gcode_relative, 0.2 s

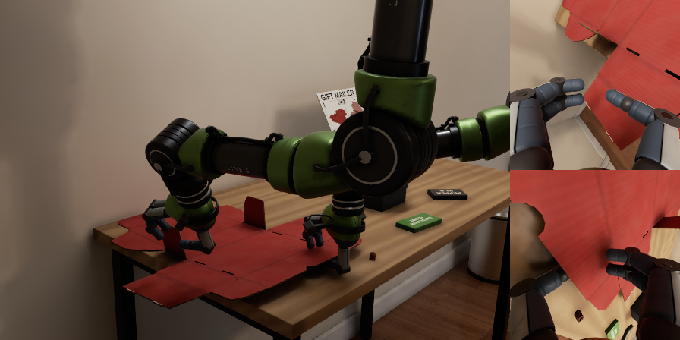R 390 -56 19, 58 -16 -80, 77 -21 60, 28, tips 0 -23 130, 12 22 131, -12 22 131. L 526 213 90, 67 -12 -73, -67 -50 -54, 27, tips 0 23 129, 12 -22 130, -12 -22 131. Base. Camera -264 811 501, 67 -69 -27, -72 -70 1

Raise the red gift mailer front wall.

T1 G91 G1 X0.0 Y0.0 Z0.0 A0.0 B0.0 C0.0 S28.0
T2 G91 G1 X4.8 Y-38.2 Z-6.4 A-3.1 B9.6 C13.4 S27.2
